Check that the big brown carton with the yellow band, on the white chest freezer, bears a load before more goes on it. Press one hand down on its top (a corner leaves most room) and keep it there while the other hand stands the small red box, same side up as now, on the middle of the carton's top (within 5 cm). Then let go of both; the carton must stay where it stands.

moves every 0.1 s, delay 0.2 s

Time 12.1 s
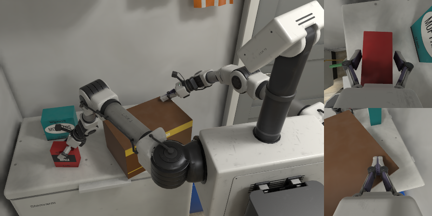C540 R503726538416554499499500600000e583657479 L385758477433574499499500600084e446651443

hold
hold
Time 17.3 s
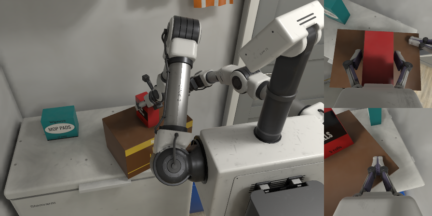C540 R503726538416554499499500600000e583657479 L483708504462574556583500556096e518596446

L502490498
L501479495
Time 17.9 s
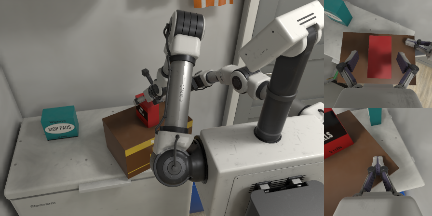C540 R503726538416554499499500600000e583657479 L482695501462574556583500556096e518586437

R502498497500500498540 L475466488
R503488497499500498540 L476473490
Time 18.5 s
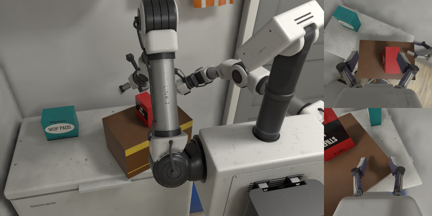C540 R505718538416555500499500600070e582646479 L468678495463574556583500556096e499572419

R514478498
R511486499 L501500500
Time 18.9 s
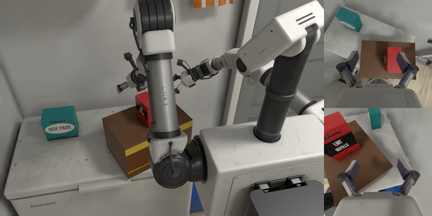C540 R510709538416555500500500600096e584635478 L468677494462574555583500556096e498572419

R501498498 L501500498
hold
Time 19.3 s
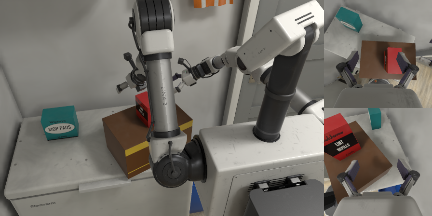C540 R510708538417555499499500600096e584634478 L468677494462574555583500556096e498572419

hold
R502499498 L502499499
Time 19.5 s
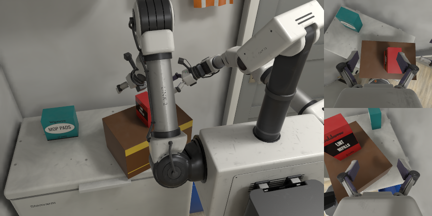C540 R510708538417555499499500600096e584634478 L468677494462574555583500556096e498572419

R503499497 L503499498
hold
hold
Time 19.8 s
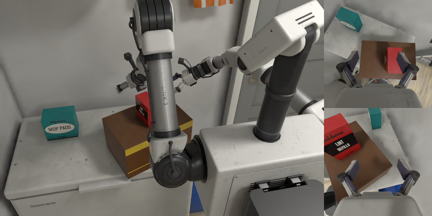C540 R510708538417555499499500600096e584634478 L468677494462574555583500556096e498572419

hold
hold
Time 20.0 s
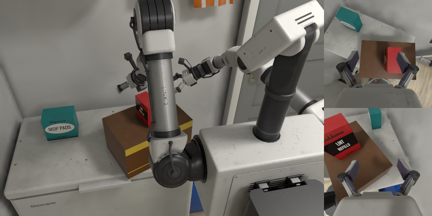C540 R511708538416555499499500600096e584634478 L468677494462574555583500556096e498572418

hold
hold
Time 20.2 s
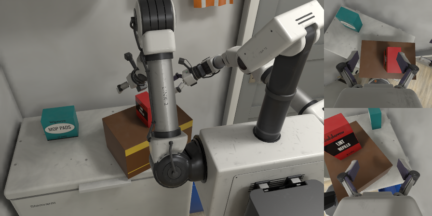C540 R511708538417555499499500600096e584634478 L468677494462574555583500556096e498572419

hold
hold
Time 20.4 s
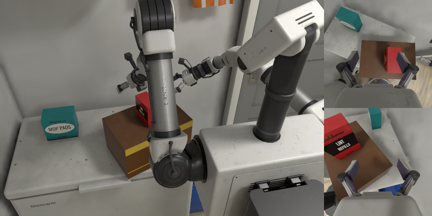C540 R511708538417555499499500600096e584634478 L468677494462574555583500556096e498572419

hold
hold
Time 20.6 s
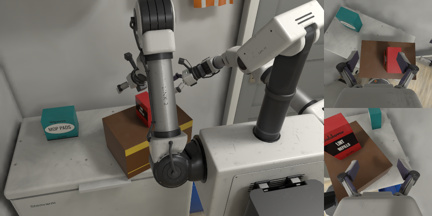C540 R511708538417555499499500600096e584634478 L468677494462574555583500556096e498572419

hold
hold
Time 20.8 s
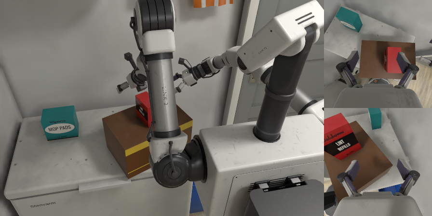C540 R511708538417555499499500600096e584634478 L468677494462574555583500556096e498572419

done
